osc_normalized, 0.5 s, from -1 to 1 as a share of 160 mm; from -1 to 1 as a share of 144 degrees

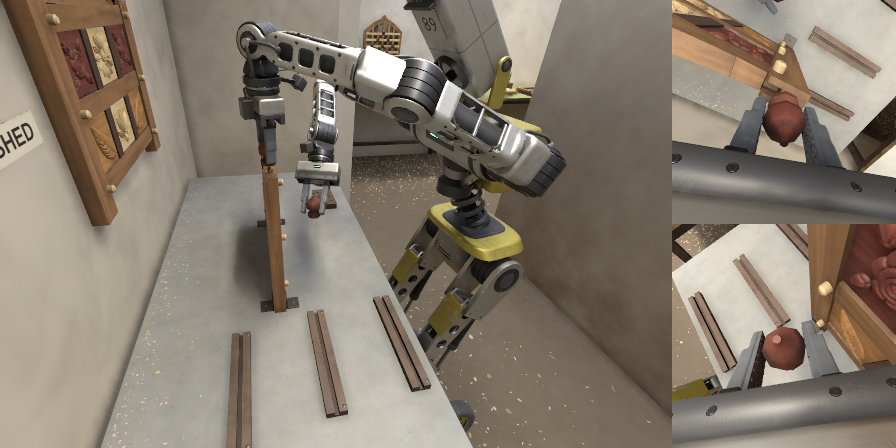R 417 -56 261, 34 61 -72, 86 -51 -3, 37. L 528 -11 437, 0 -1 -100, -12 99 -1, 37. Base. Camera 636 688 695, -30 -80 -53, -94 34 3

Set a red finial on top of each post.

[0.036, -0.680, 0.498, -0.029, 0.019, -0.137, 0.51, 0.000, 0.000, 0.000, 0.000, 0.000, 0.000, 0.50, 0.000, 0.000, 0.000]
